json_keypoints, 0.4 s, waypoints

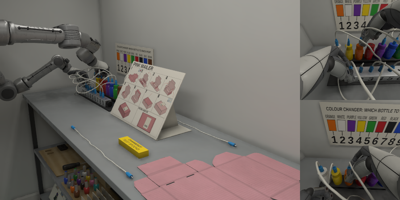R 779 182 972, 14 51 -85, 96 -26 1, 0, tips 18 40 122, 19 62 123, 7 48 68, -11 47 60. L 689 229 912, 13 -52 -84, -97 -26 1, 0, tips 18 -40 122, 19 -63 123, 7 -48 68, -11 -47 60. Base. Camera -10 -1559 1361, 53 80 -28, 83 -56 -1
{"right": {"points": [761.9, 120.7, 1073.1, 769.6, 184.9, 971.5, 788.9, 179.6, 971.6], "thumb": [17.9, 39.7, 121.8], "index": [19.3, 62.1, 122.8], "middle": [7.4, 48.2, 67.6], "ring": [-10.8, 46.8, 60.2]}, "left": {"points": [673.4, 291.4, 1013.1, 679.6, 226.1, 912.1, 698.9, 231.3, 912.0], "thumb": [18.0, -40.2, 121.8], "index": [19.3, -62.7, 122.7], "middle": [7.1, -48.4, 67.6], "ring": [-10.9, -46.9, 60.0]}, "base": [0.0, 0.0, 0.000]}

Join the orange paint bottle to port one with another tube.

{"right": {"points": [762.6, 120.7, 1062.5, 770.1, 184.5, 960.7, 789.4, 179.2, 960.8], "thumb": [21.9, 70.7, 104.8], "index": [25.3, 34.3, 103.1], "middle": [7.3, 48.2, 67.4], "ring": [-10.8, 47.0, 60.0]}, "left": {"points": [673.8, 290.6, 1002.3, 679.2, 225.3, 901.3, 698.5, 230.4, 901.0], "thumb": [22.0, -71.1, 105.1], "index": [25.0, -34.9, 104.0], "middle": [7.1, -48.4, 67.5], "ring": [-10.8, -47.0, 59.9]}}
